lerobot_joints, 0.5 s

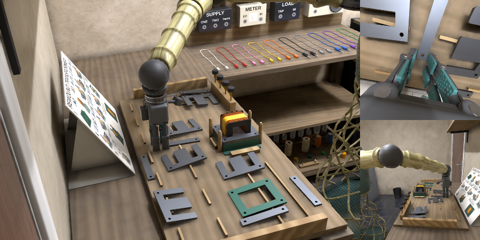R joints 97 32 66 73 101 72 -124, 911 -213 38, 0 0 -100, 30 95 0, 25. Torso joints 621. Camera 1353 738 728, -41 -76 -51, -86 50 -5
{"j1.pos": 96.6, "j2.pos": 32.1, "j3.pos": 66.4, "j4.pos": 73.4, "j5.pos": 101.2, "j6.pos": 72.5, "j7.pos": -124.1, "grip.pos": 22, "t1.pos": 621.5}

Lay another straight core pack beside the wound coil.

{"j1.pos": 97.7, "j2.pos": 32.3, "j3.pos": 66.5, "j4.pos": 74.0, "j5.pos": 101.7, "j6.pos": 73.3, "j7.pos": -121.4, "grip.pos": 9, "t1.pos": 621.6}
